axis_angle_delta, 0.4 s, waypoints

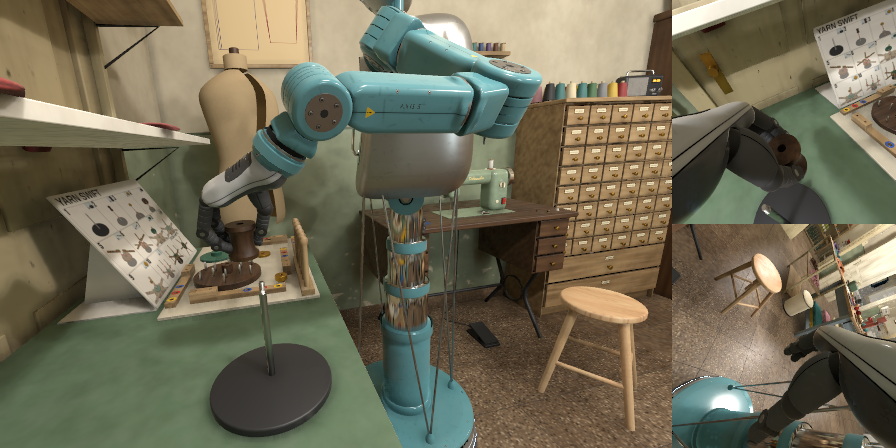R 1 -254 1, 3 28 -96, -100 -4 -4, 96, tips 15 -12 123, 21 106 124, 4 106 125. L 223 578 207, 18 -37 -91, -90 -44 1, 23, tips 16 -26 124, 23 -63 125, 6 -66 125. Base. Camera -15 970 329, 23 -94 -24, -97 -23 -5

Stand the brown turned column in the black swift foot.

right position: 0.0 0.0 0.0; thumb: 0.0 0.0 0.0
left position: -4.1 4.5 -0.6; rotation: 0.31 0.26 -0.91 1.8; gripper: 0.8; thumb: 0.2 -1.9 -0.5; index: -0.1 1.0 -0.3; middle: 0.0 1.0 -0.4
base: 0.0 0.0 0.0
